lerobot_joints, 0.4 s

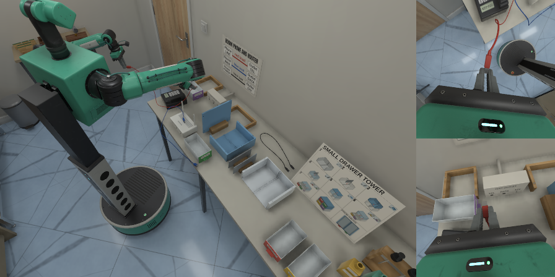R joints 85 28 -124 93 -148 66 117, 695 -209 176, 65 -27 -71, -38 -93 1, 13. L joints 51 52 -52 124 -107 97 -2, 486 218 327, 8 -15 -98, -89 -45 0, 7. Torso joints 877. Base. Camera -351 -1015 1190, 53 35 -77, 53 -85 -2
{"right_j1.pos": 85.1, "right_j2.pos": 28.2, "right_j3.pos": -123.9, "right_j4.pos": 93.0, "right_j5.pos": -147.8, "right_j6.pos": 66.1, "right_j7.pos": 116.9, "right_grip.pos": 12, "left_j1.pos": 50.6, "left_j2.pos": 51.5, "left_j3.pos": -51.8, "left_j4.pos": 124.0, "left_j5.pos": -107.0, "left_j6.pos": 97.0, "left_j7.pos": -1.7, "left_grip.pos": 6, "t1.pos": 877.2, "forward.pos": 0.0, "left.pos": 0.0, "turn_left.pos": 0.0}

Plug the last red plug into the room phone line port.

{"right_j1.pos": 76.5, "right_j2.pos": 25.4, "right_j3.pos": -125.1, "right_j4.pos": 77.5, "right_j5.pos": -152.2, "right_j6.pos": 56.5, "right_j7.pos": 118.8, "right_grip.pos": 0, "left_j1.pos": 47.4, "left_j2.pos": 42.8, "left_j3.pos": -58.3, "left_j4.pos": 117.6, "left_j5.pos": -117.5, "left_j6.pos": 92.8, "left_j7.pos": -0.6, "left_grip.pos": 0, "t1.pos": 877.3, "forward.pos": 0.0, "left.pos": 0.1, "turn_left.pos": 0.0}
